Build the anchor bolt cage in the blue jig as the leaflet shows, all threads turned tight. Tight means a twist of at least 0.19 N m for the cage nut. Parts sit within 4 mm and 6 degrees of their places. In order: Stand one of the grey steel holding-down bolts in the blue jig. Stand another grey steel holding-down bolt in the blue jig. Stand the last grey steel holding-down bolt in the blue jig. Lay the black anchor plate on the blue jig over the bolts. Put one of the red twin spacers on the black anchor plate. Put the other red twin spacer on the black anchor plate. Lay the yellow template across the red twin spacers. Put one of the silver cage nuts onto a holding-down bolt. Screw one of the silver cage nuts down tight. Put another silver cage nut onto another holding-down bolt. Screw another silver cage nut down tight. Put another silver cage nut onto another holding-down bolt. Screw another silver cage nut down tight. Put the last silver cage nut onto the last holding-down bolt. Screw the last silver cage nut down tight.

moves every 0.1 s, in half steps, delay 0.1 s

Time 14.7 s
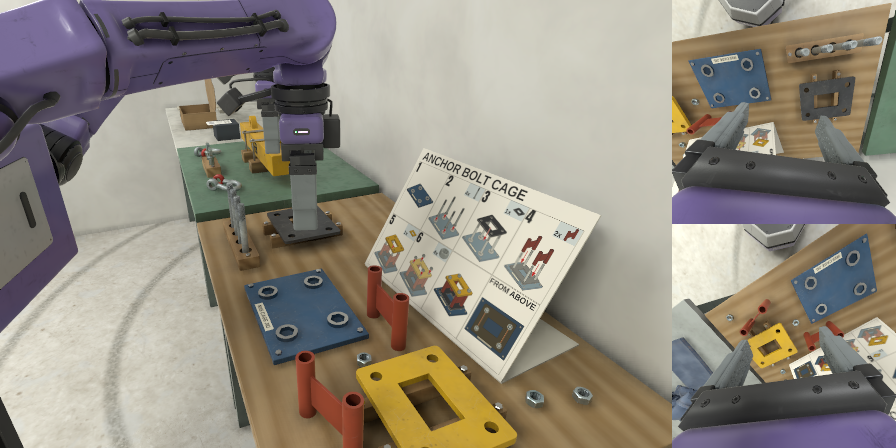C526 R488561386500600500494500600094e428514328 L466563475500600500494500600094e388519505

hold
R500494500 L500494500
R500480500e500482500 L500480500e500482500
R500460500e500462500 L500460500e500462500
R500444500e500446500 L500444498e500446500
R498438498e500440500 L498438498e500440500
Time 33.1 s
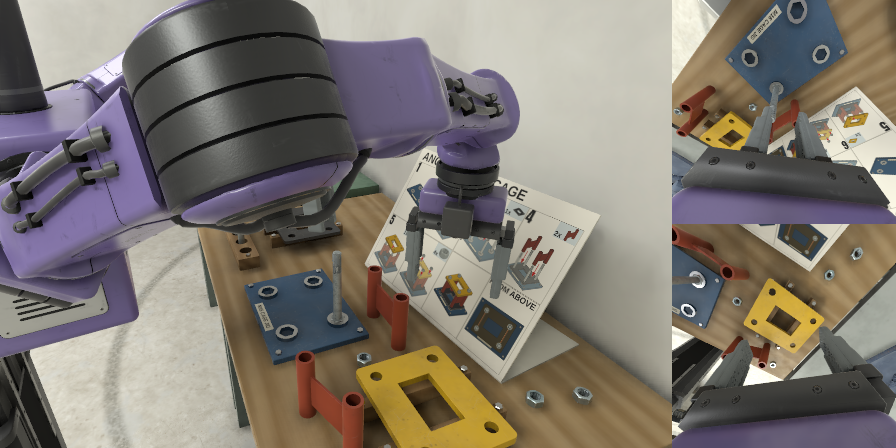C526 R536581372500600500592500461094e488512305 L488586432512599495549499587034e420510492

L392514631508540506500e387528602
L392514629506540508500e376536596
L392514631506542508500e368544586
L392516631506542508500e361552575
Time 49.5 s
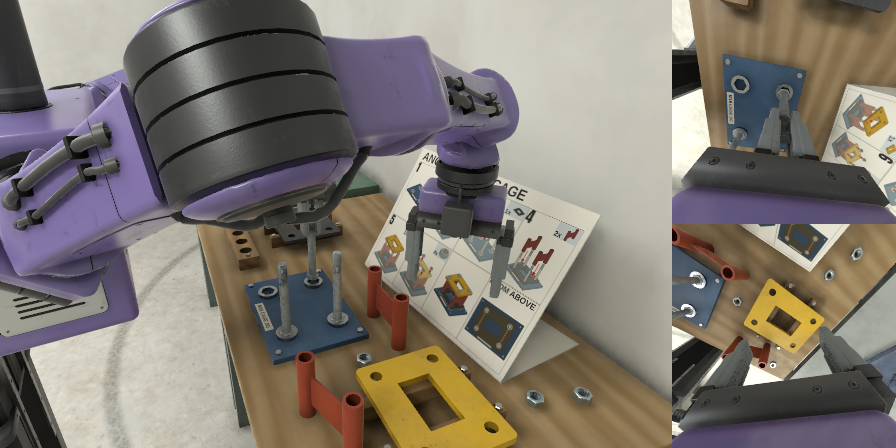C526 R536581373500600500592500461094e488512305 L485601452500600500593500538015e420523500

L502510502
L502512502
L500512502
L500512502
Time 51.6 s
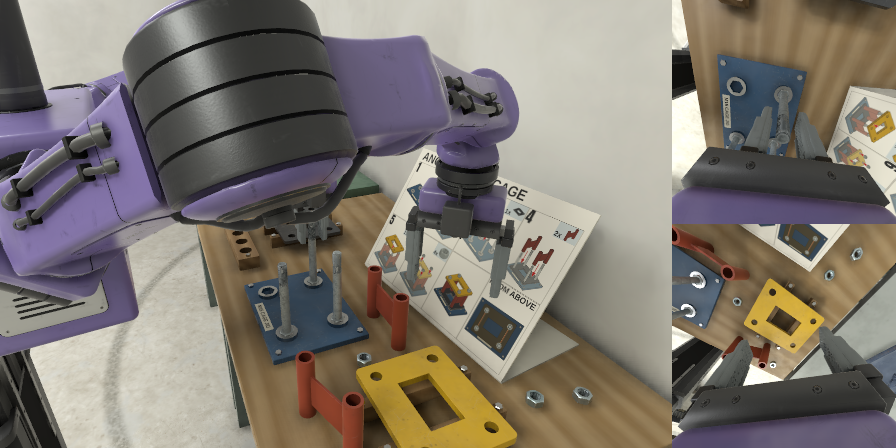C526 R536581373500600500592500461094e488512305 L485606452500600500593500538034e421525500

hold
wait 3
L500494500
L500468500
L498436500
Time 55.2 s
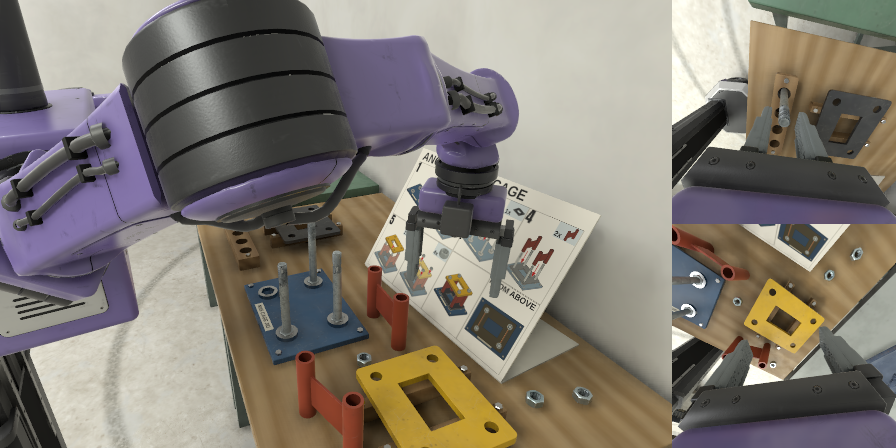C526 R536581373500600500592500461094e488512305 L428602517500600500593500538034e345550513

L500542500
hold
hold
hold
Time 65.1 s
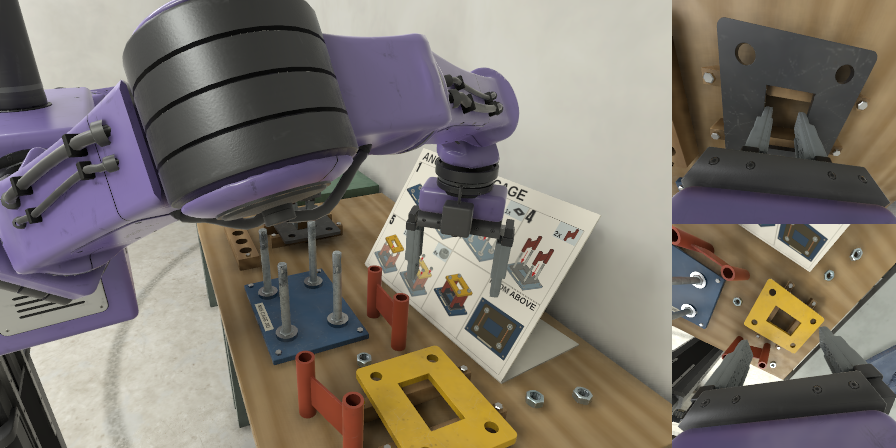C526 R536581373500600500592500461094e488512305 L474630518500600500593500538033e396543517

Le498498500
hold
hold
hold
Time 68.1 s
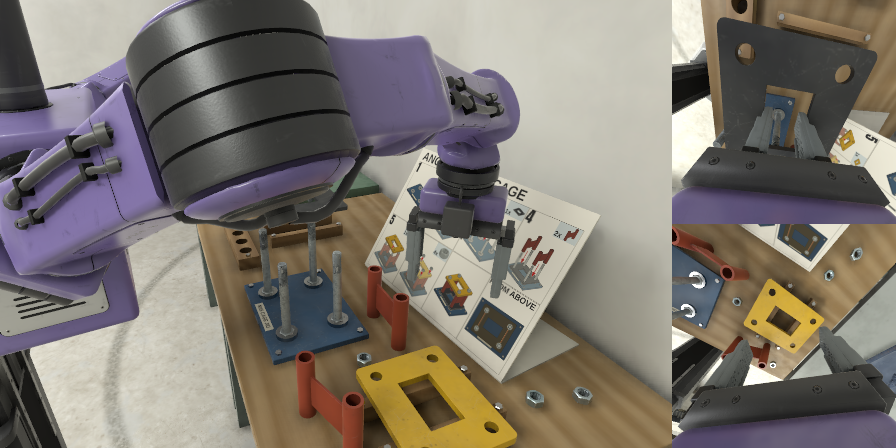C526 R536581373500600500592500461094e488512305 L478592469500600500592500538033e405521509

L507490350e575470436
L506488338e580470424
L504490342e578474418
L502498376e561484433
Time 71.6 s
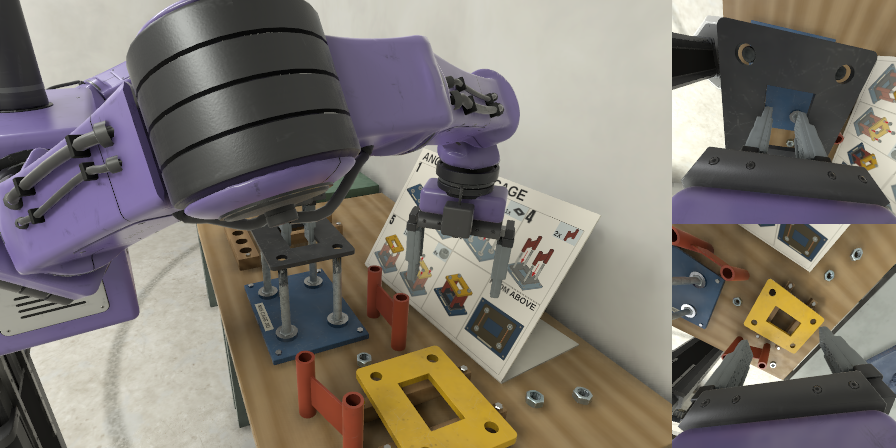C526 R536581373500600500592500461094e488512305 L480596431500600500592500538033e426517491

L498506498
L498506498
L498504498
L498500500
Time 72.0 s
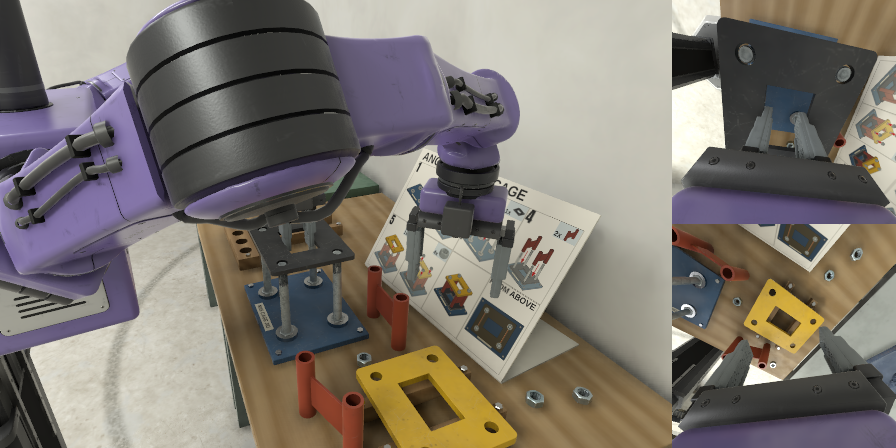C526 R536581373500600500592500461094e488512305 L480599431500600500592500538033e427518491

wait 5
L498490498
hold
L498504498
L498528498
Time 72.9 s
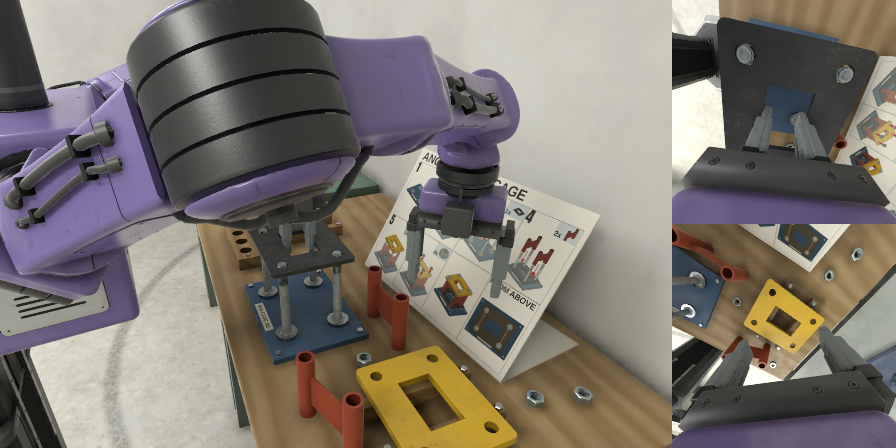C526 R536581373500600500592500461094e488512305 L480599431500600500592500538033e427518491

L498554500e514530501
L498570500e520542499
L498578500e520544499
L496580498e520546497
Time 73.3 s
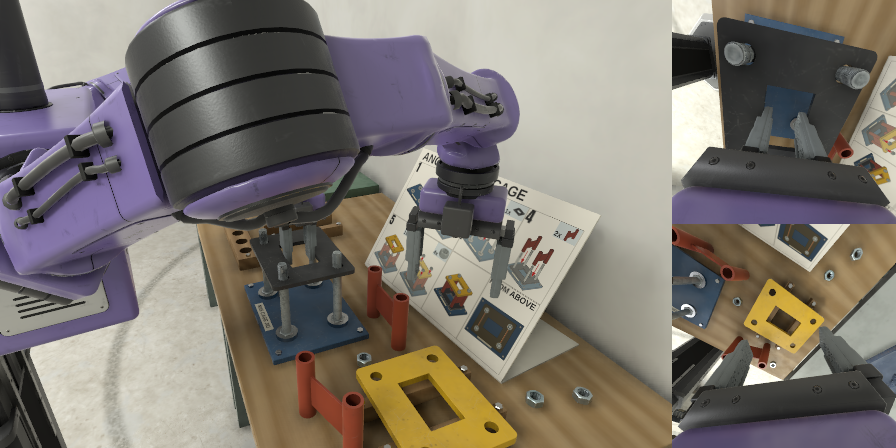C526 R536581373500600500592500461094e488512305 L480607431500600500592500538033e429522491

L496582498e520546495
L498580498e520548493
L498570500
L498554500
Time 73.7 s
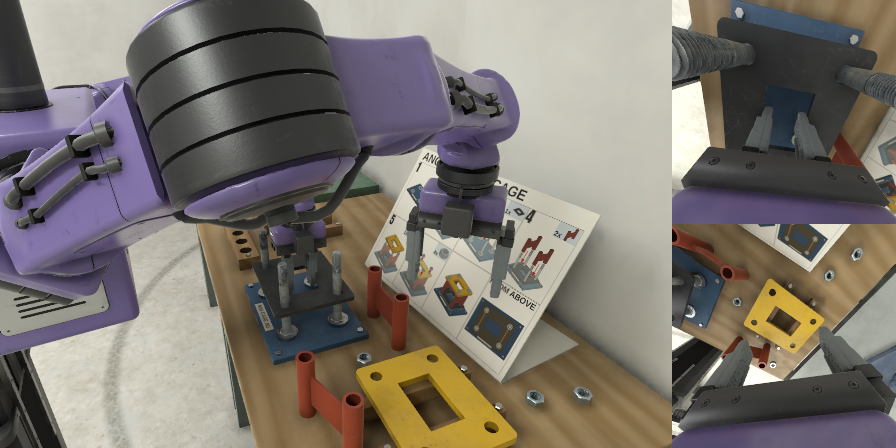C526 R536581373500600500592500461094e488512305 L480621431500600500592500538033e432530490

L496536500
L498522500
L496512498
hold
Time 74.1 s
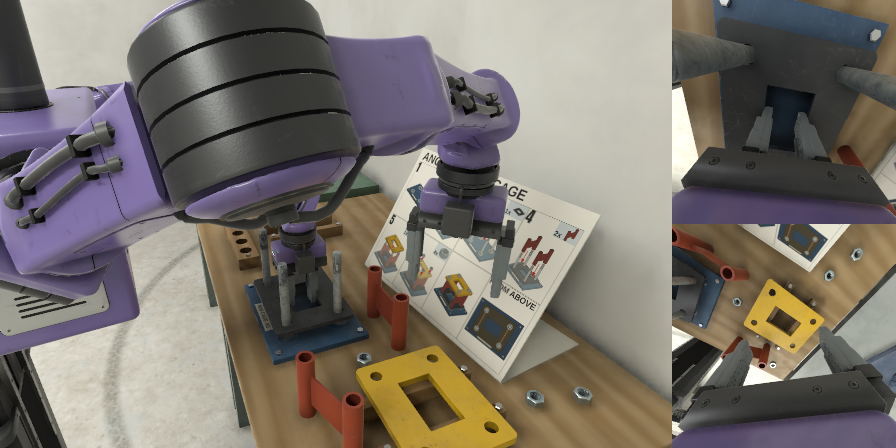C526 R536581373500600500592500461094e488512305 L480631431500600500592500538033e434535489

L498498498
hold
hold
hold
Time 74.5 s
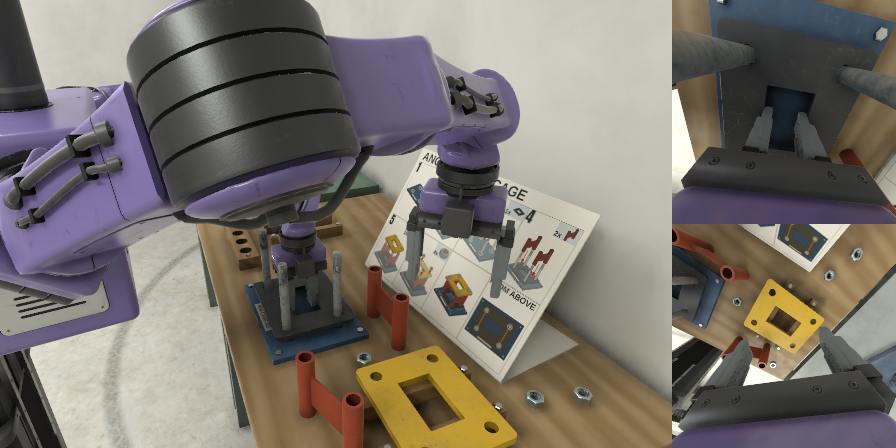C526 R536581373500600500592500461094e488512305 L480632431500600500592500538033e435535489

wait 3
L498492500500500500490
L498492500500500500490
L498494500500500500497
hold
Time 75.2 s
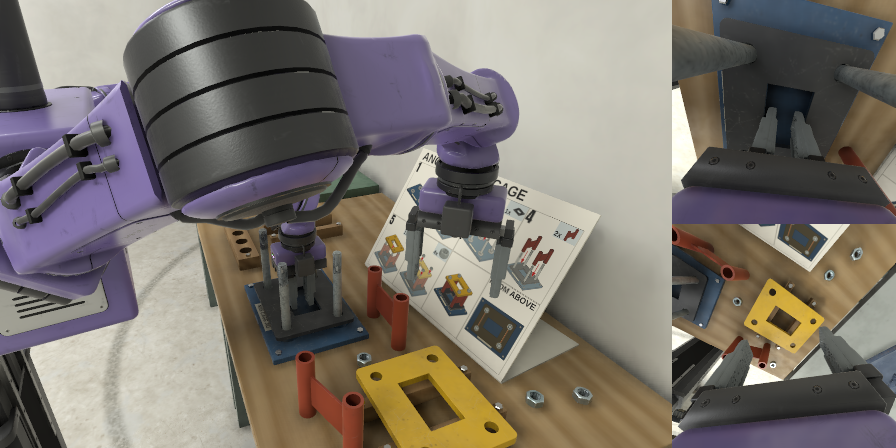C526 R536581373500600500592500461094e488512305 L480630431500600500592500538023e434535489

hold
hold
hold
hold
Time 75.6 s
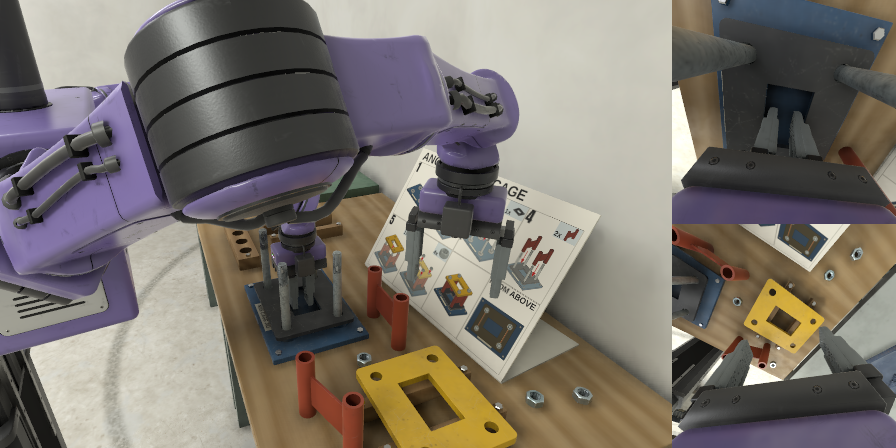C526 R536581373500600500592500461094e488512305 L480631431500600500592500538020e434535489

hold
hold
R491512526500486500460 L500470500
R483526555500472500460 L498436502e486468509
R468546594500454500460 L498392506e473440515
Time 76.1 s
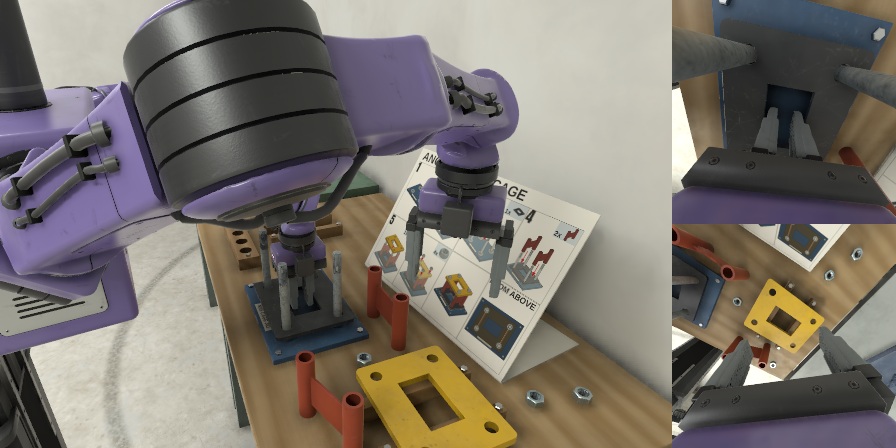C526 R535582374500600500593500464064e489512307 L480629431500600500592500538020e434533489

R460560624500440500472 L493366518e459430524
R453570642500430500500 L486356545e438424539
R449574651502426500500 L476362575e419434556
R449574649502426500500 L465384606e399450571
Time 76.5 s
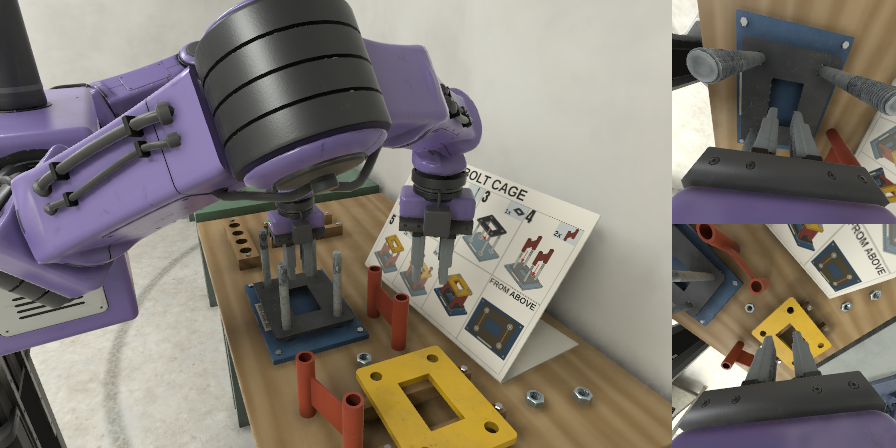C526 R530591392500600499600500495026e495513323 L479609435501600500592500538020e425522495

R453570640502430500500 L456408630e386470580
R459556614502442500500 L451436647e376490582
R470542586502458500500 L447456657e372508576
R482524551 L446468661e369520568
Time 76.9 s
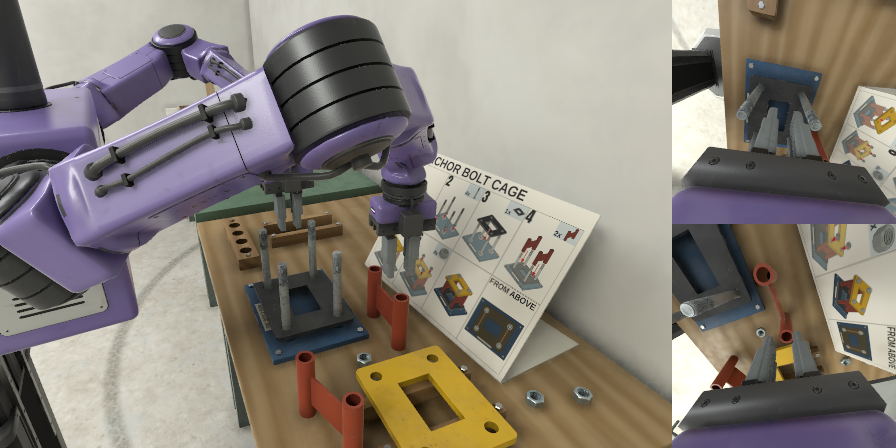C526 R523601411500600499596501527026e499516337 L474595451501600499592499538020e412518504

R493512522502488500500 L446472661e371528558
L446472663e372534548
R500500502 L446474663e382536536
L445474657e389540527
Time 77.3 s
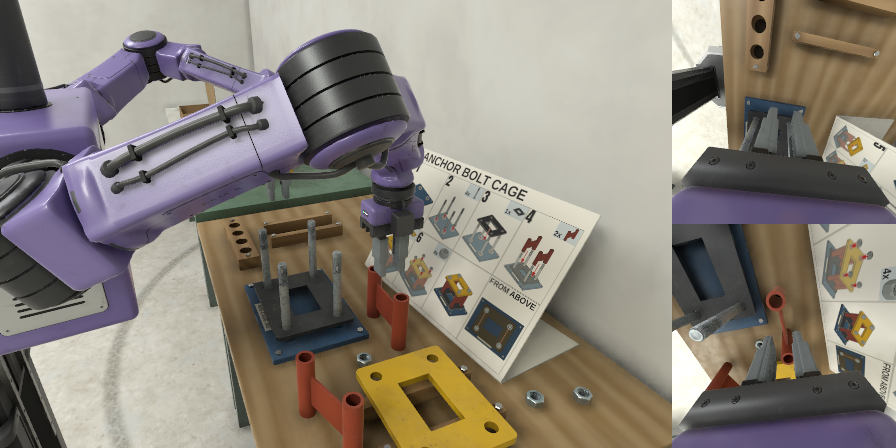C526 R521604417500600500593500537026e500518342 L464590479501600499593499538020e386523516

L449478647
L460482620
L470488588
R500500498 L483492553
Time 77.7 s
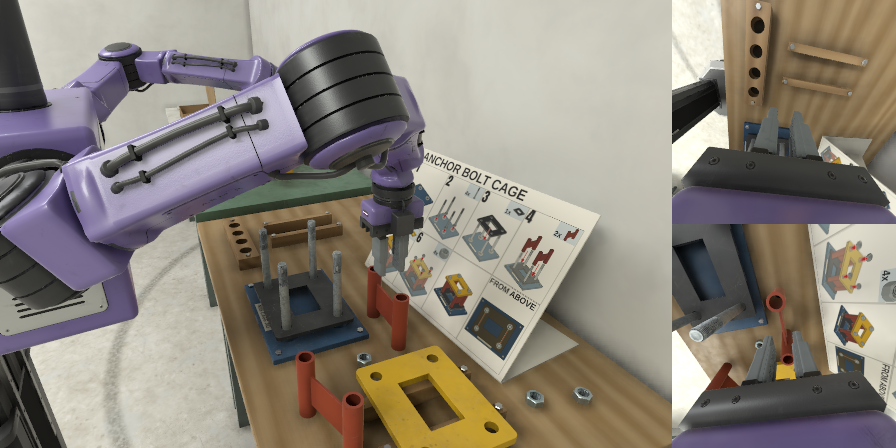C526 R521603418500600500593500538026e500518342 L457586501501600499593500538020e373528518

hold
hold
hold
hold
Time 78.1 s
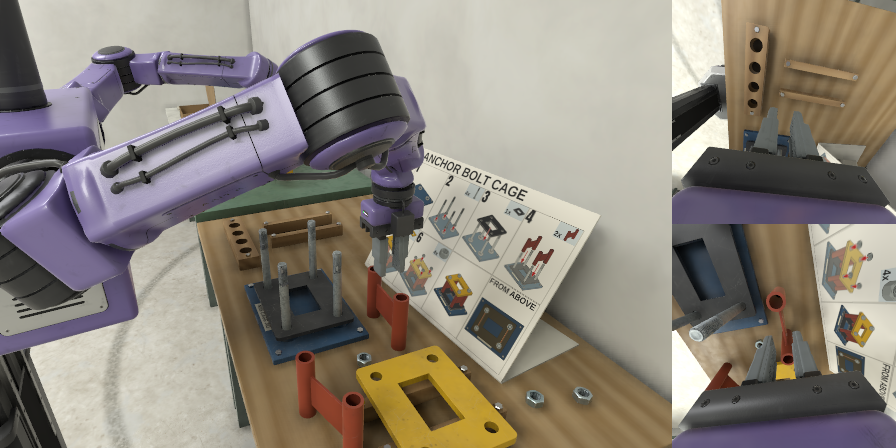C526 R521604417500600500593500538026e500518342 L455586506500600500593500538020e372529518

hold
R498518500
R498536500
R498552498
R500558498
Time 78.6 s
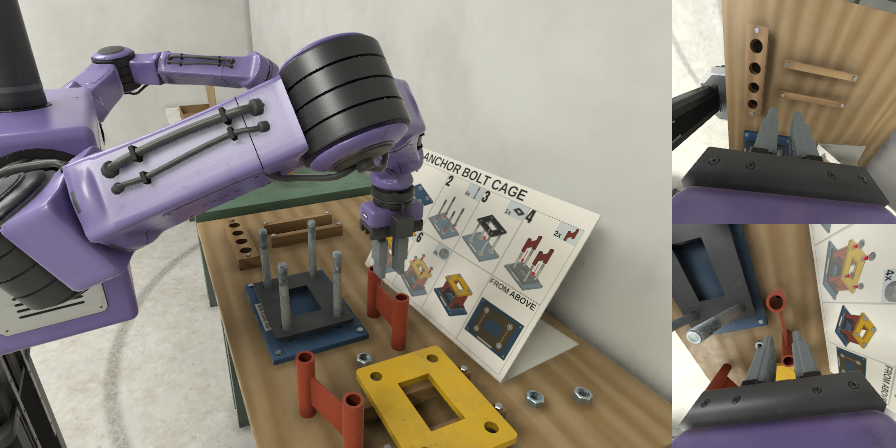C526 R521607417500600500593500538026e500520343 L455586506500600500592500538020e372529518

R500562500
R498562500
R498556500
R498546498
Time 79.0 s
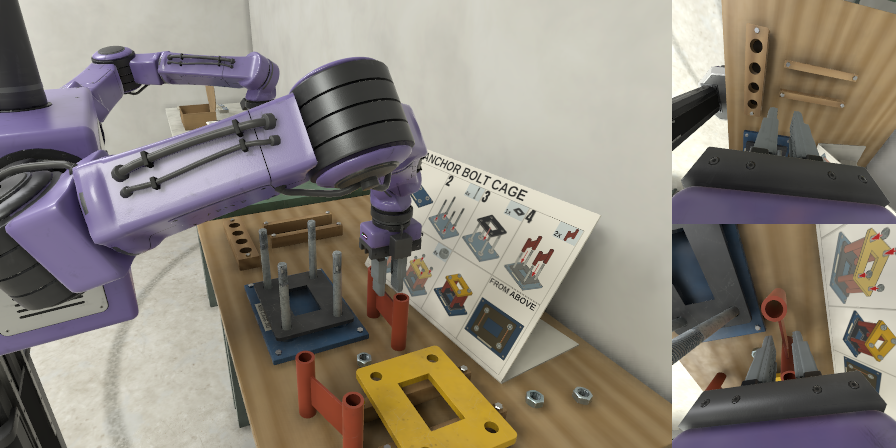C526 R521616417500600500593500537026e502524345 L455586506500600500592500538020e372529518

R500530500
hold
hold
hold
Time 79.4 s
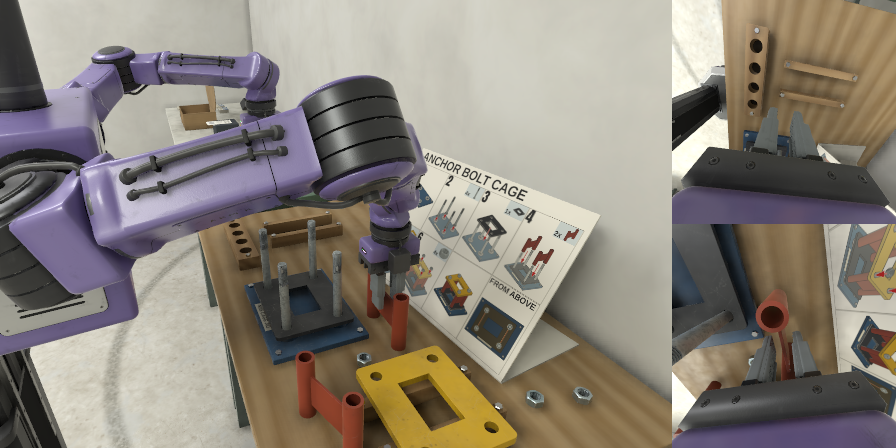C526 R520621417500600500593500538026e502526346 L455586506500600500592500538020e372529518

hold
R500500500500500500474
hold
hold
hold
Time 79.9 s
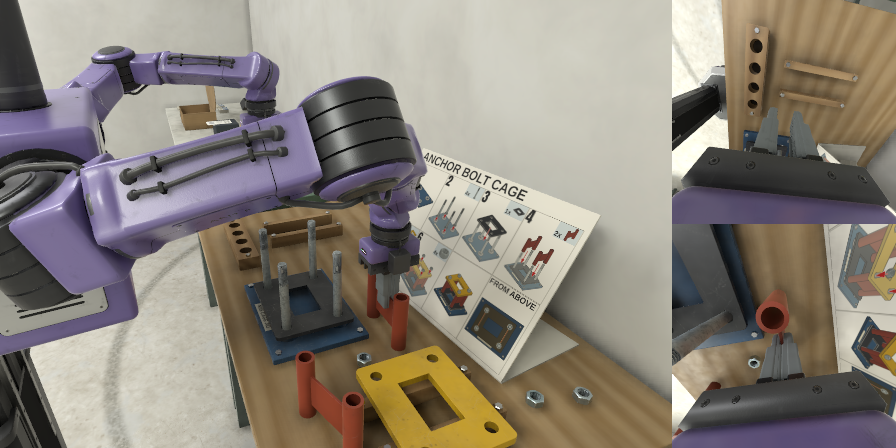C526 R520621417500600500593500538004e502526346 L455586506500600500592500538020e372529518

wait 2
R498470500
R490438506500496500500
R467402524500470500500
R436378541500440500500
R411374556500414500500
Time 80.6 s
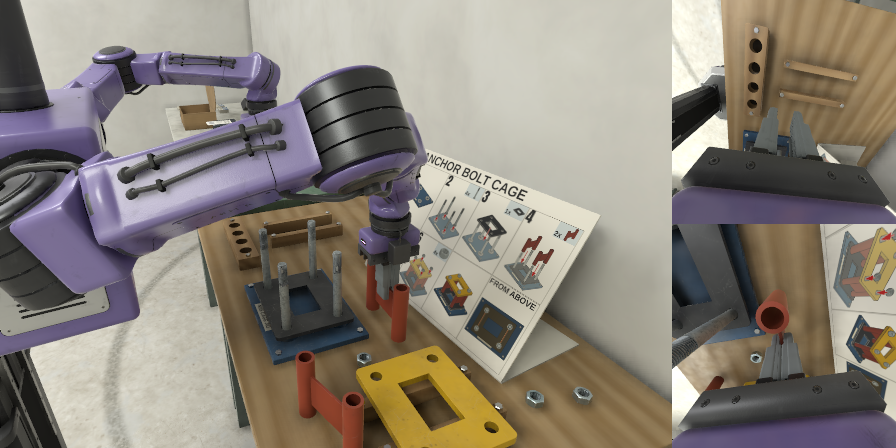C526 R518612419499600500590501544004e501521345 L456586506500600500592500538020e372529518

R395378567502398500500
R389382571500392500500
R387384573500390500500
R387384571500392500500
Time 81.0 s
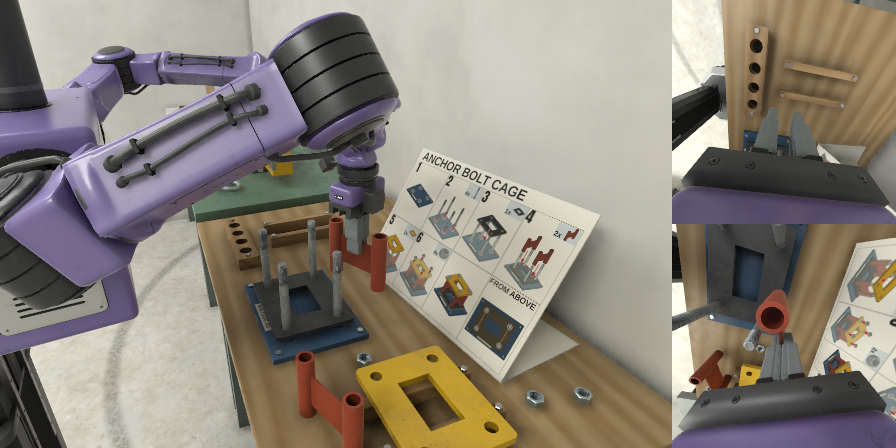C526 R503594429500600500555500584004e496512350 L455586506500600500592500538020e372529518

R385388572500392500500
R383412574502390500500
R383440574502392500500
R405476561500410500500
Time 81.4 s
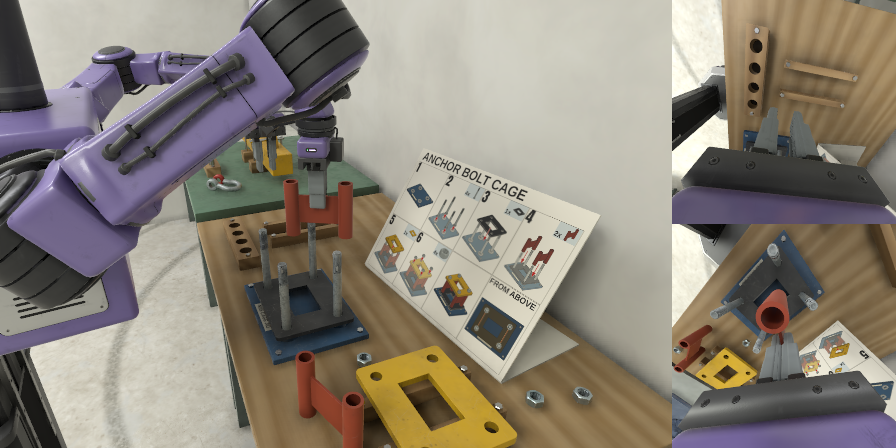C526 R487579439500600500506500600004e491506357 L455586506500600500592500538020e372529518

R430498545500434500500e478500551
R461508524500462500500e487502531
Re493500514 L500500498
R494500502
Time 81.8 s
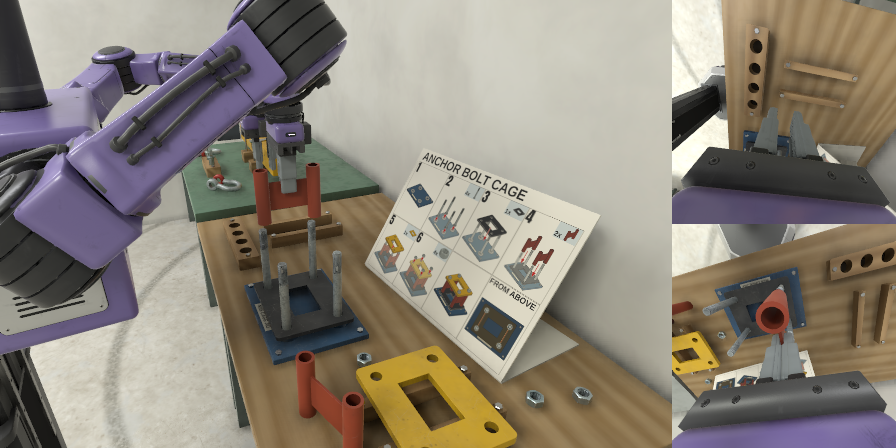C526 R474577447500600500464500593004e487506366 L455586506500600500592500538020e372529518

hold
hold
hold
hold
